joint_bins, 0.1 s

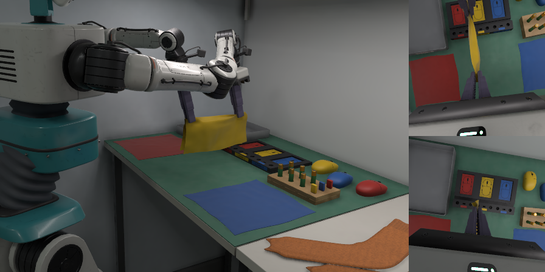R joints 79 21 -57 59 52 -100 53, 658 -233 158, 23 -11 -97, -42 -91 0, 3. L joints 97 -9 -90 70 85 -82 54, 487 -147 159, 23 -11 -97, -43 -90 1, 8. Torso joints 341. Base. Camera -583 -918 474, 80 53 -27, 56 -83 2

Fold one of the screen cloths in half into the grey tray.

128 128 128 128 128 128 128 11 128 128 128 128 128 128 128 9 128 145 128 128
